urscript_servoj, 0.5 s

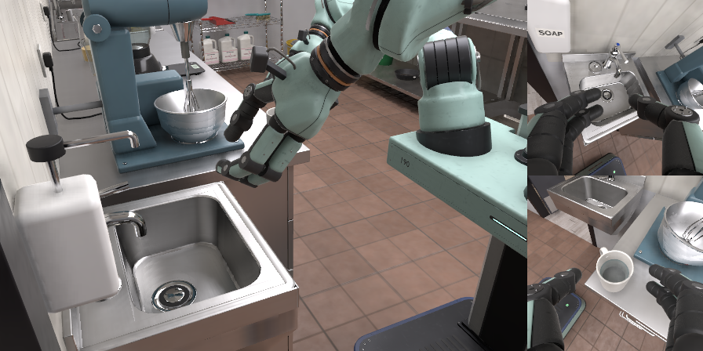R joints 130 74 120 134 139 -71 -95, 360 -468 241, 62 34 -71, 48 -88 1, 108, tips 0 -66 177, 15 64 179, -15 64 178. L joints -16 23 -7 98 18 34 55, 700 61 377, 49 -53 -69, -31 -85 44, 42, tips 0 33 176, 15 -31 178, -15 -31 178. Torso joints 527. Camera 884 611 653, -33 -81 -48, -92 39 -3
servoj([2.2662, 1.3000, 2.0905, 2.3320, 2.4269, -1.2429, -1.6640]) # right
rq_move(75) # right
set_thumb([0.000, -0.066, 0.177]) # right
set_index([0.015, 0.064, 0.179]) # right
set_middle([-0.015, 0.064, 0.178]) # right
servoj([-0.2771, 0.3975, -0.1260, 1.7172, 0.3171, 0.5930, 0.9659]) # left
rq_move(185) # left
set_thumb([0.000, 0.033, 0.176]) # left
set_index([0.015, -0.031, 0.178]) # left
set_middle([-0.015, -0.031, 0.178]) # left
set_torso([0.527])

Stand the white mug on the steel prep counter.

servoj([2.2619, 1.3435, 2.2118, 2.2902, 2.5419, -1.4119, -1.5998]) # right
rq_move(74) # right
set_index([0.015, 0.065, 0.179]) # right
set_middle([-0.015, 0.065, 0.178]) # right
servoj([-0.2789, 0.3961, -0.1274, 1.7166, 0.3153, 0.5942, 0.9679]) # left
set_torso([0.526])
